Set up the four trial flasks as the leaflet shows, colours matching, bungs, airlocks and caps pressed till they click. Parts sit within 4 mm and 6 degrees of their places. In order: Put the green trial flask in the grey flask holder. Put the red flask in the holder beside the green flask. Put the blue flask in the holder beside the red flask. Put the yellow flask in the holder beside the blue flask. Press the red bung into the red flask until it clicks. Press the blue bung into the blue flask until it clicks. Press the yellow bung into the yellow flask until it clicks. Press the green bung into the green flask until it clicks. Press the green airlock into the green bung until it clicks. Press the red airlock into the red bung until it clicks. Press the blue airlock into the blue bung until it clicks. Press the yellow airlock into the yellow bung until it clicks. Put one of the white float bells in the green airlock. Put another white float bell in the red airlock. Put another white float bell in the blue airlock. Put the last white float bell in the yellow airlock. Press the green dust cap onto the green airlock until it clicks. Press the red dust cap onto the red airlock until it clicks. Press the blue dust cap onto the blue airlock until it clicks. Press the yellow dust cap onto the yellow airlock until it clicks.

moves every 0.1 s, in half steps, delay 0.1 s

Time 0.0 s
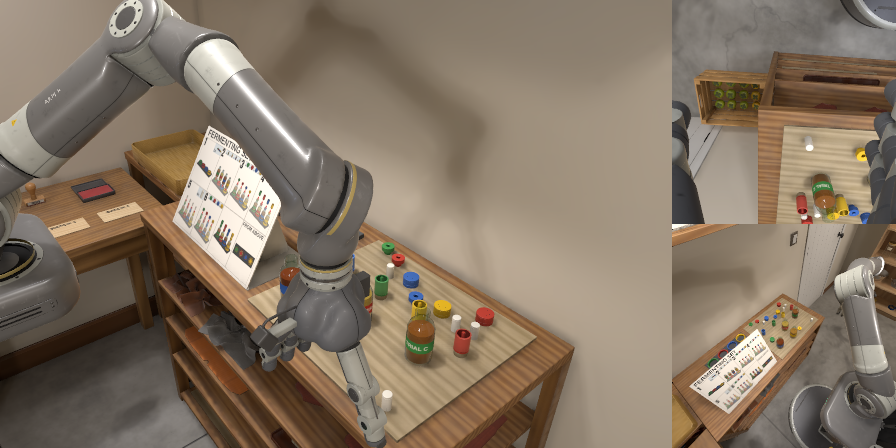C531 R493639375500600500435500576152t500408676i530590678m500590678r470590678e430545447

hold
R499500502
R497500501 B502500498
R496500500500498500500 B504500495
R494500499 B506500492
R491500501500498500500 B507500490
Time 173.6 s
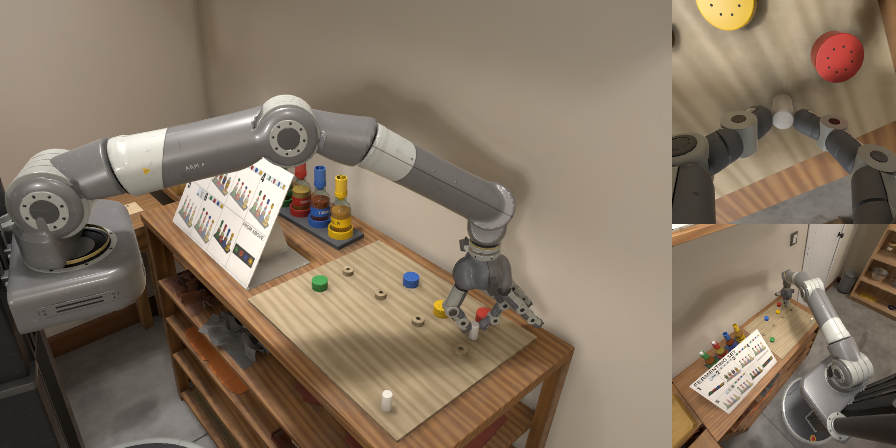C531 R569691468505600501599495513016t500479675i530623658m500518677r470620661e475583460

Rt500526488i500493506m500462479r500496503
Rt500522490i500493506m500467483r500494505
R497484504t500520491i500492506m500470485r500495504
R492460511t500518492i500492506m500472486r500497502
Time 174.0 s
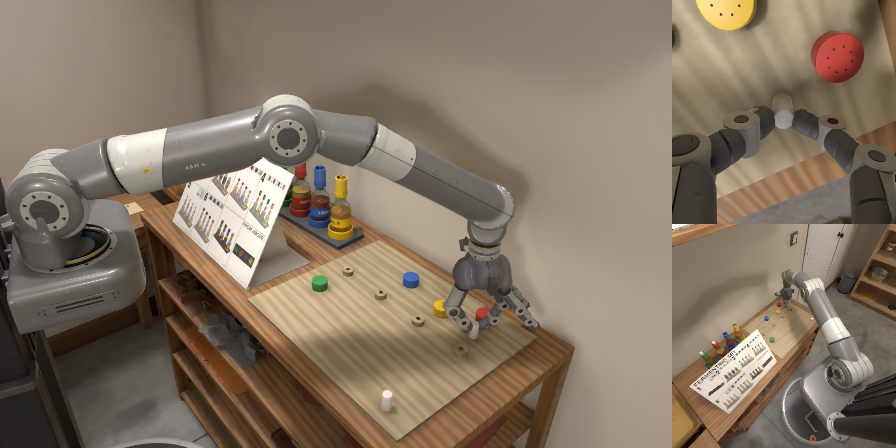C531 R569690468505600501599495513012t500481675i530617663m500516677r470612667e475582460

R475444531500502500500t500517493i500492506m500473488r500497502
R455442556i500492505m500474488
R442446574500504500500t500516493i500495503m500475488r500497502
R440452578t500516494i500498501m500476489
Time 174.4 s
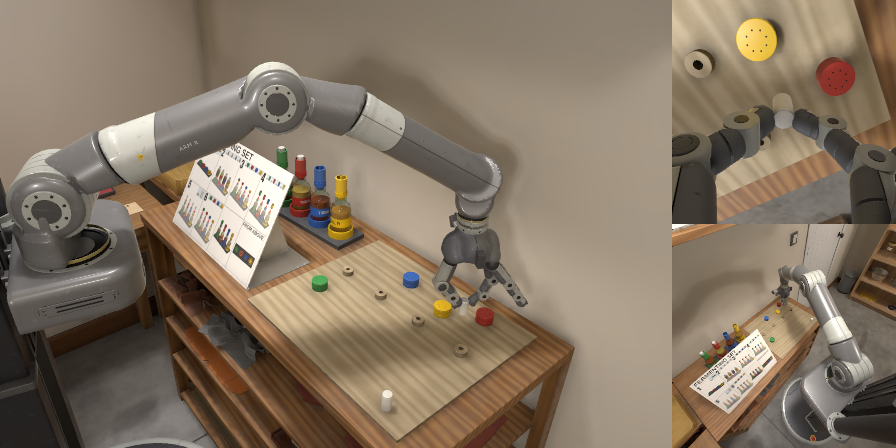C531 R562679477506600501599494512012t500481675i530607671m500516677r470609669e471570463

R438454578500504502500t500515494i500497502
R438454578500506502500i500496502
R438454578m500477490
R440454578500504502500
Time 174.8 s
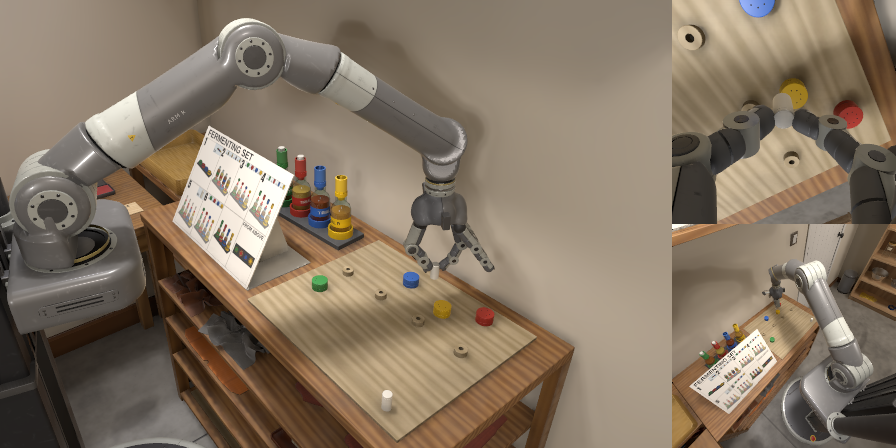C531 R548668495506600501600494508012t500481675i530603673m500516677r470607671e460555473

R440454578500506502500i500497501
R440454578500506502500
R437454580500506502500t500514494i500496502m500478490
R437456580500506502500i500496502
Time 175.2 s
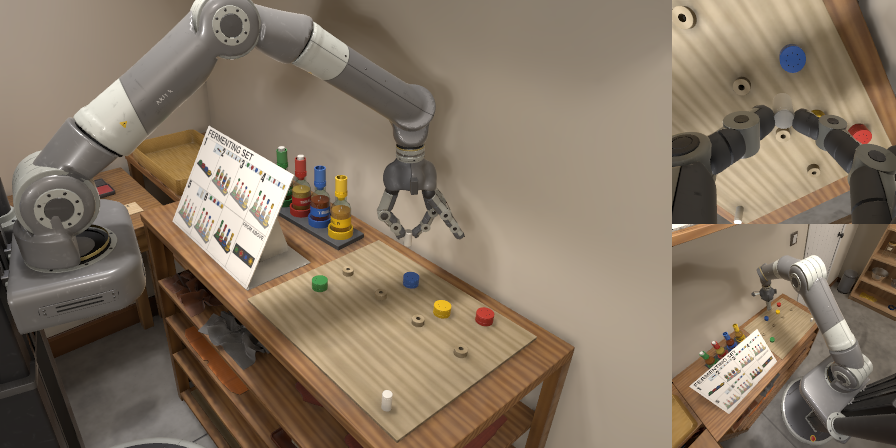C531 R535658513506600501600494504012t500481675i530599674m500516677r470607671e450545480

R439458580500506502500
R439460580500506502500
R439462580500504502500
R437462581500504500500
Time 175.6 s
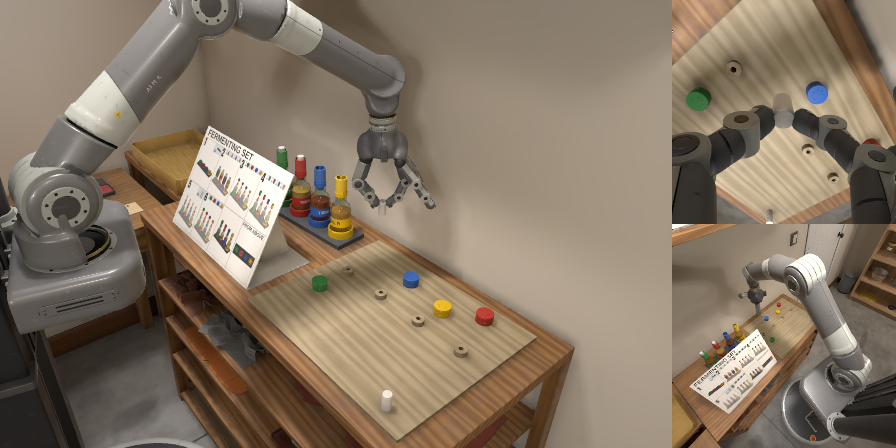C531 R521648531505600500600495499012t500481675i530596676m500516677r470607671e439539487

R439464584500506500500
R439468584500506502500
R441472584500504502500
R438476586500504500500
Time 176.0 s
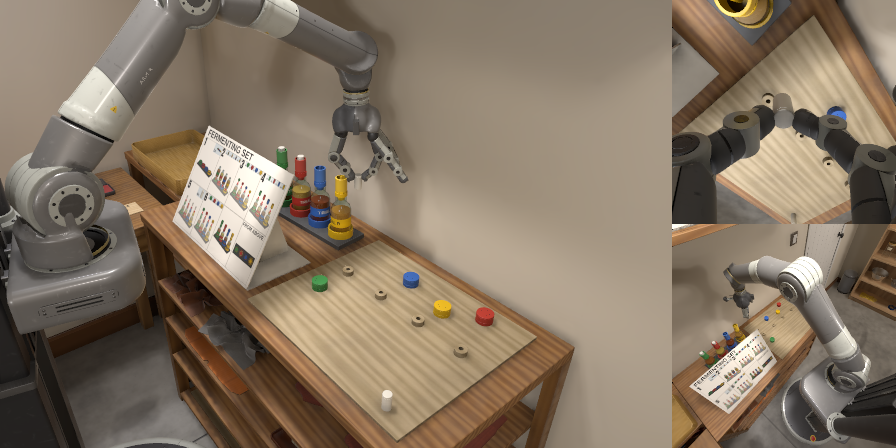C531 R507641549505600500600495495012t500481675i530596676m500516677r470607671e430536493

R438482590500506500500
R442490592
R444498591500504500500
R444502589
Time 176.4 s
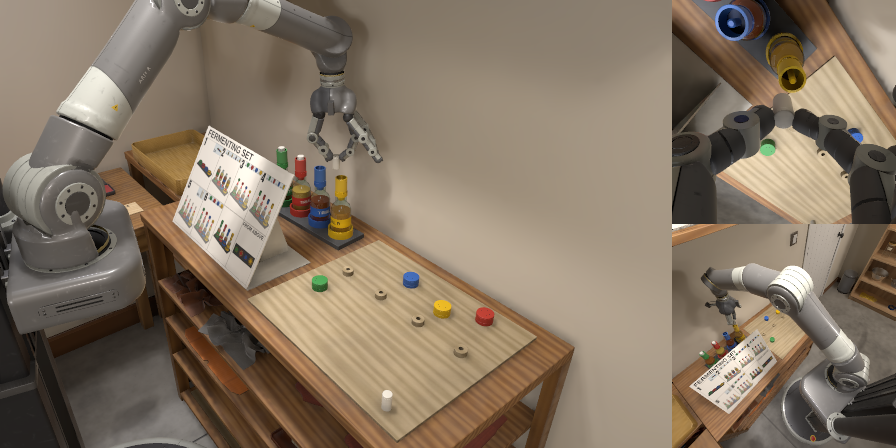C531 R493637570505600499599495491012t500481675i530596676m500516677r470607671e424538501

R452508576
R466518553
R481518530
hold
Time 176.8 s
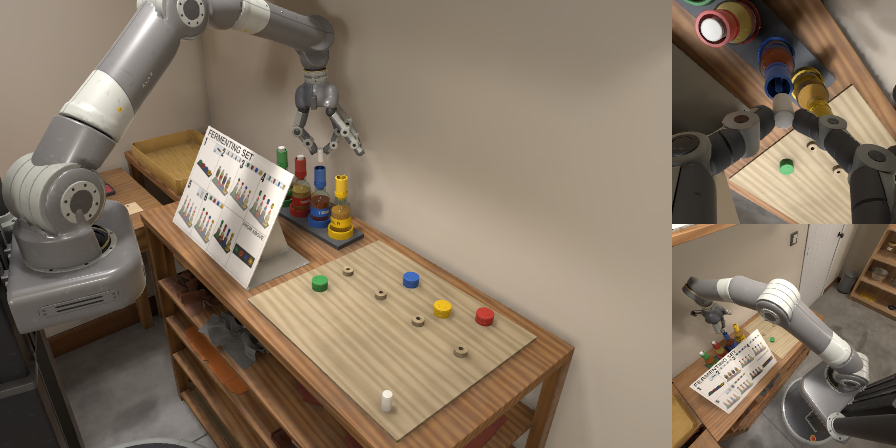C531 R484640584505600499599495490012t500481675i530596676m500516677r470607671e421544510

hold
R500498500
R500500500
R500502500
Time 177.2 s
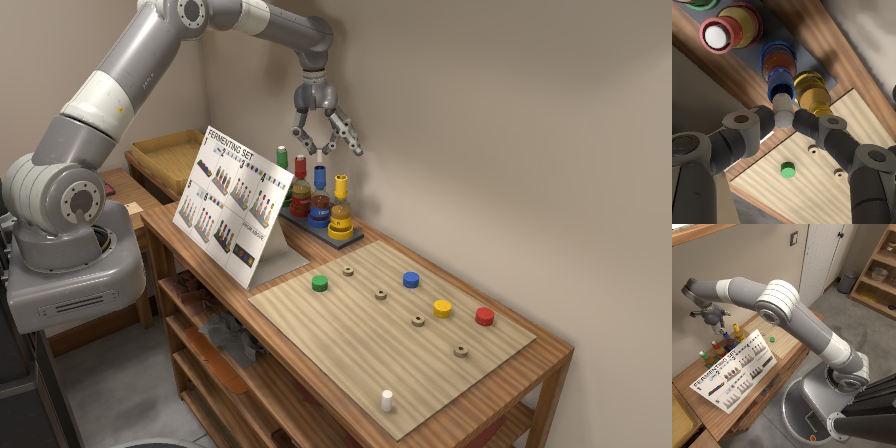C531 R483640585505600499599495490012t500481675i530596676m500516677r470607671e421545511

R500508500
R500516500
R500520500
R500518498
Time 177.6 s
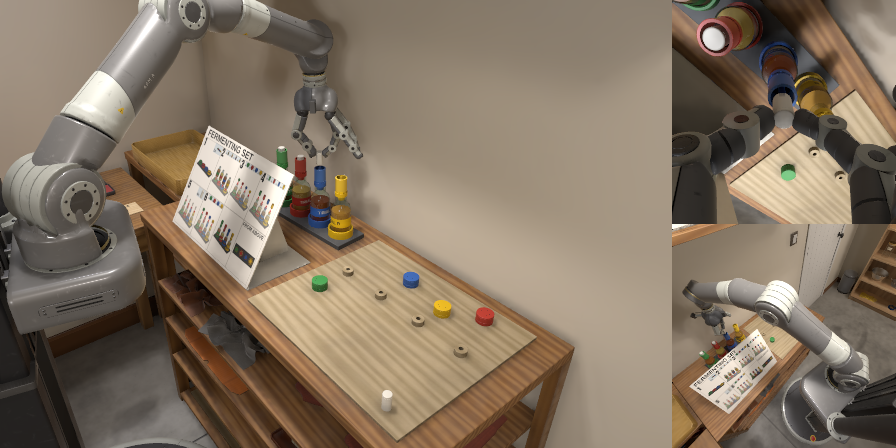C531 R483643585505600499599495490012t500481675i530596676m500516677r470607671e421546511

R500520498
R500520500
R500518500
R500514500
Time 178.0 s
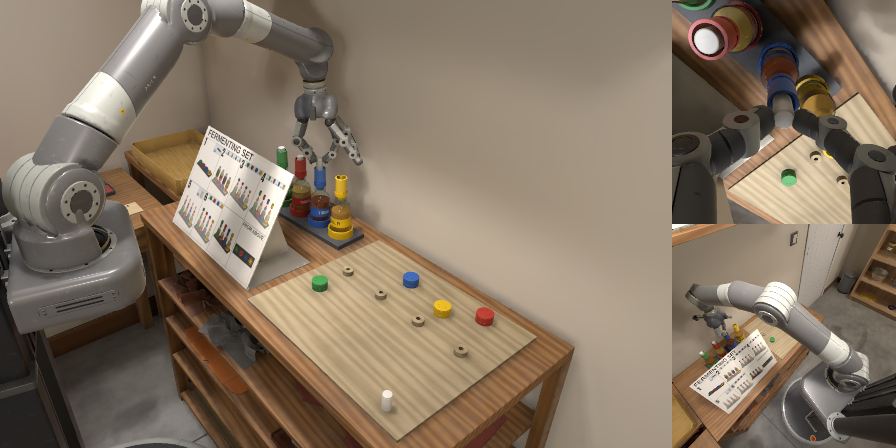C531 R484647585505600499599495490012t500481675i530596676m500516677r470607671e422547512

R500510500
R500506500
hold
R500500498
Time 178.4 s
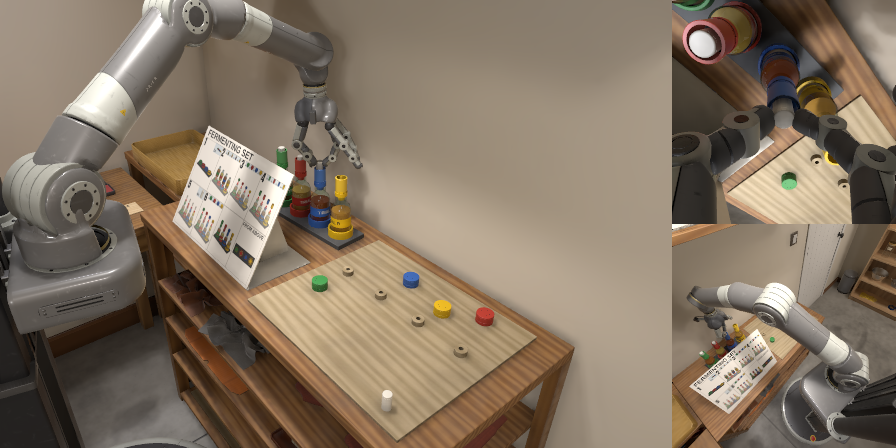C531 R483649585505600499599495490012t500481675i530596676m500516677r470607671e422548512

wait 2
Rt500510496i500499500m500484493
R500498500500498500500t500503499m500495498
Rt500499500i500501500m500501500
Rt500498500i500501500m500502500
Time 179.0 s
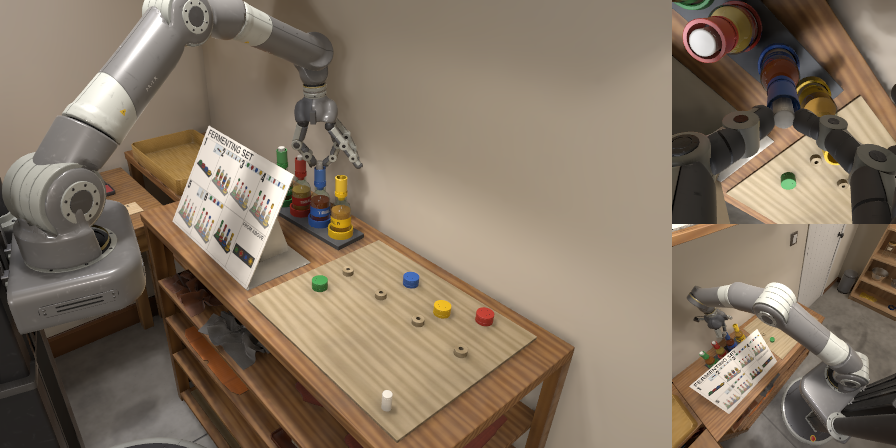C531 R483649585505600500599495491014t500480675i530595676m500517677r470607671e422548512

Rt500497500m500503500
Rt500495500i500501499m500504500r500501499
Rt500492500i500515492m500507500r500509493
R503494496i500520488r500510493
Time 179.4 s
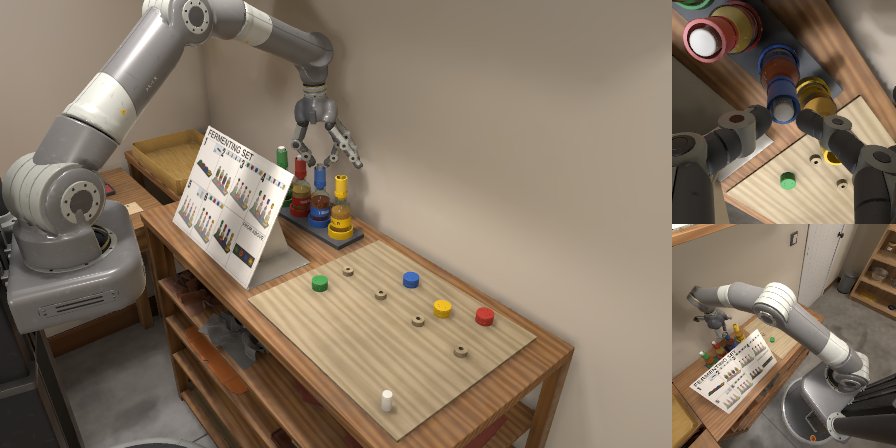C531 R484649585505600500599495491022t500476675i530597676m500521678r470607671e422548512

R504476486i500520486m500505500r500513491
R511464469i500514489r500510492
R522470437500496500500i500510492r500507494
R532486412500494502500t500499501
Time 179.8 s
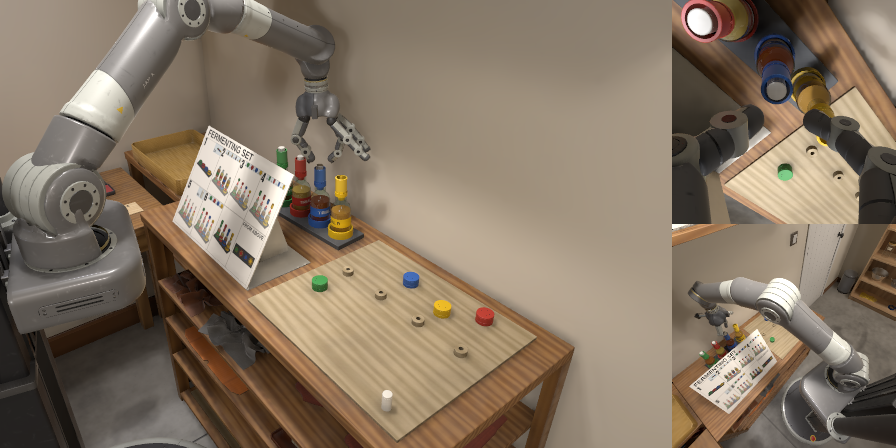C531 R485644580506600500599494492033t500471675i530620661m500527678r470620661e421544509

R535496402500494502500i500503497r500504496
R535500400500492500500
R531504400500492500500i500501499
R529508399498492500500r500504496
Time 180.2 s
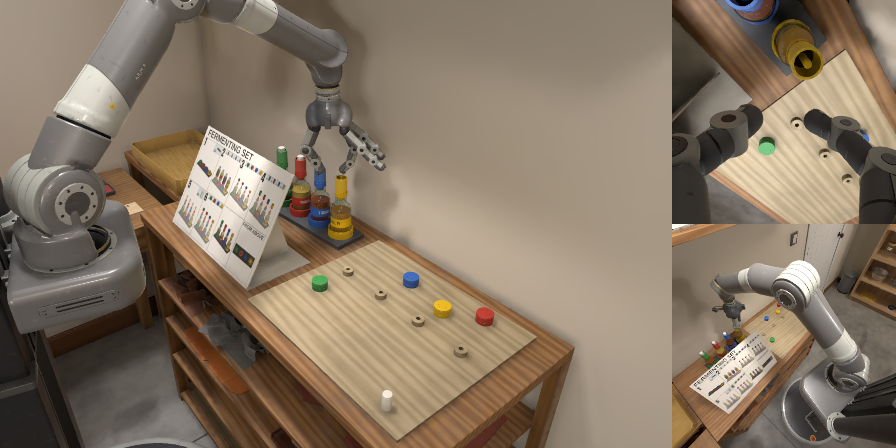C531 R493643558505600501600495498034t500470676i530624657m500527678r470621660e423535498

R529512399498492500500
R525512401498492500500
R523514398500492500500
R522518398500490502500
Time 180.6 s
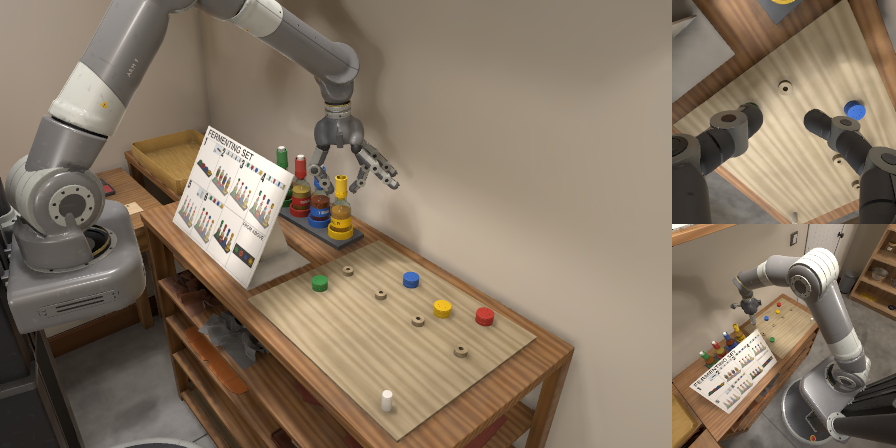C531 R499646535506600500600494504034t500470676i530624657m500527678r470622660e425529487

R522520398498490502500
R521520400498490500500
R519520400500492500500
R517520399500492500500
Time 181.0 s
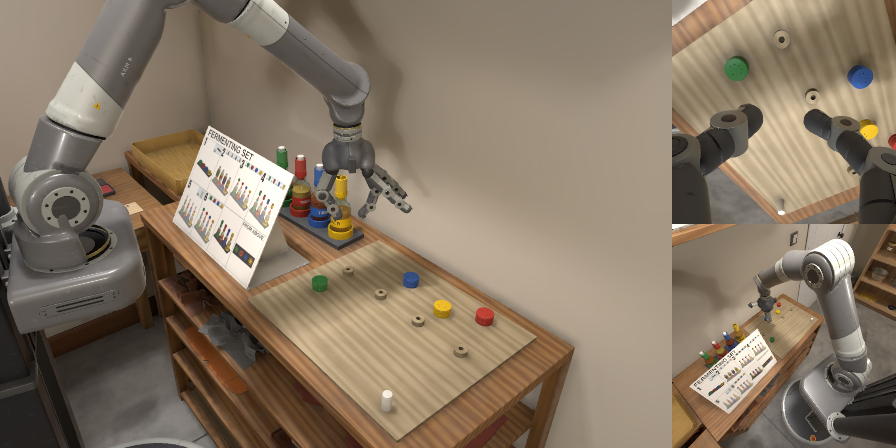C531 R504651513505600501599495512034t500470676i530624657m500527678r470622660e427525478

R519522400500490500500
R519522400500490500500
R517524399498490500500
R515524399498492500500
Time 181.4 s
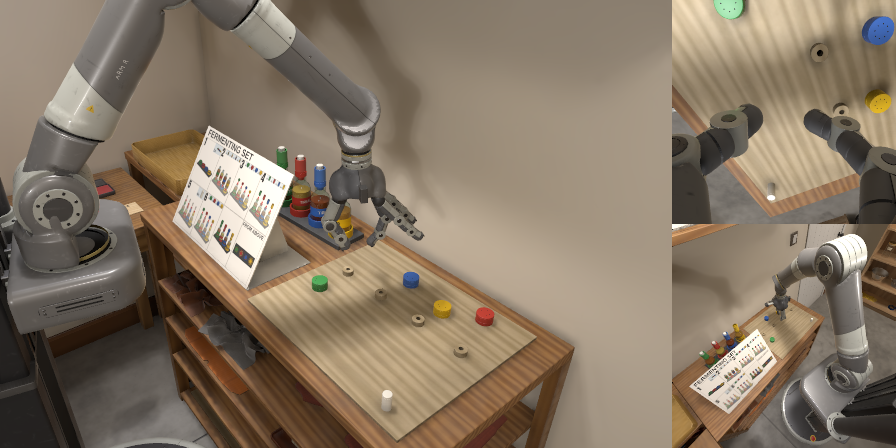C531 R508656490505600501598495520034t500470676i530624657m500527678r470622660e431524468

R517524399500492500500
R517524399500492500500
R518524397500492500500
R517524399500492500500
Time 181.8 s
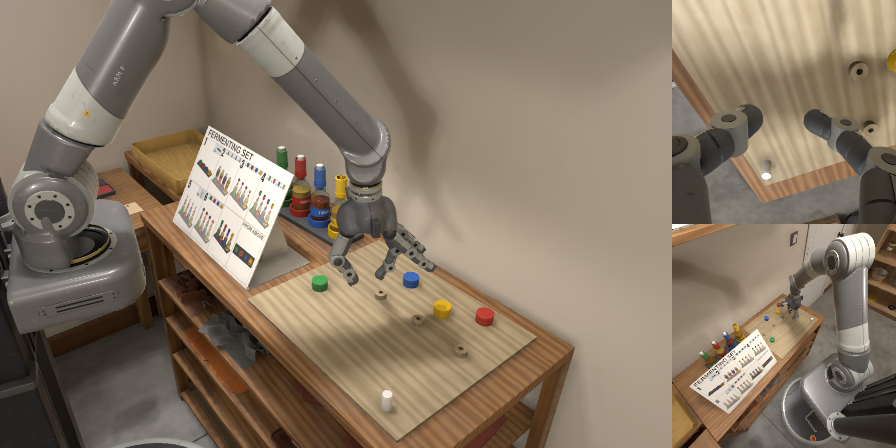C531 R512661467505600502596495526034t500470676i530624657m500527678r470622660e435525459

R515524401498492500500
R517524399498492500500
R517524399500494500500
R515524399500496498500e525518457
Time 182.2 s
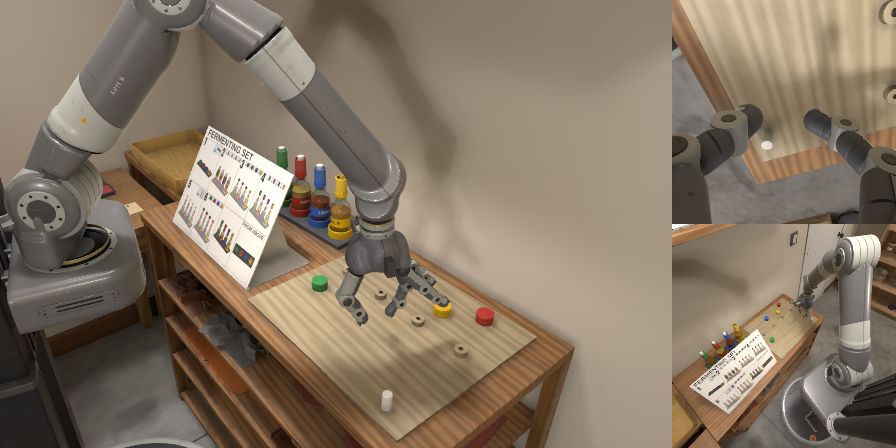C531 R515667445504600502594496533034t500470676i530624657m500527678r470622660e441528449

R517524401500496498500
R515526413
R510530435
R506528460
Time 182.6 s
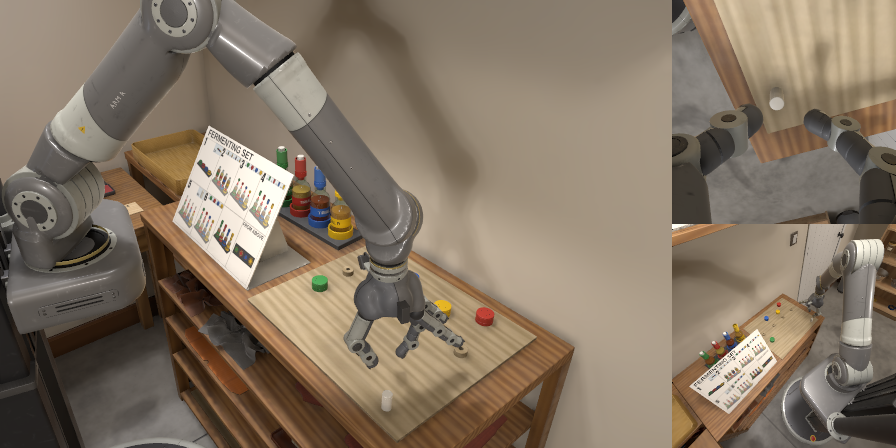C531 R519673424504600502594495535034t500470676i530624657m500527678r470622660e447533439

R502514484
R501502496
R498500500498500500500
hold
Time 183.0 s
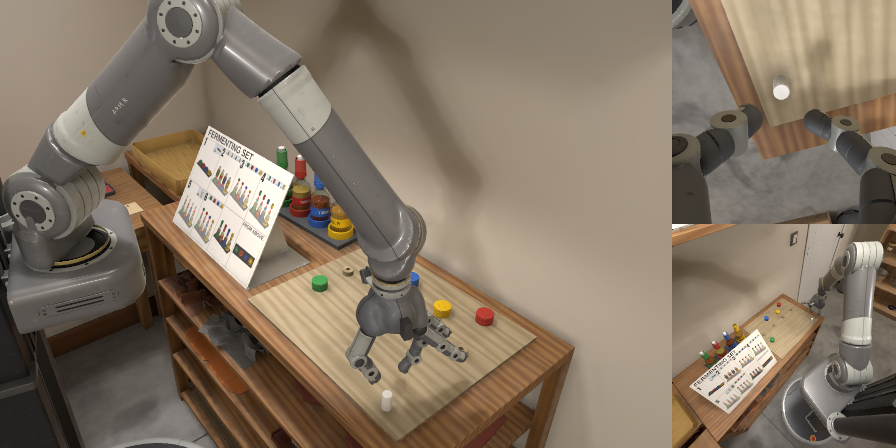C531 R519675421505600502594495535034t500470676i530624657m500527678r470622660e450535436

R500500500
R500506500
R500526500
R500544502
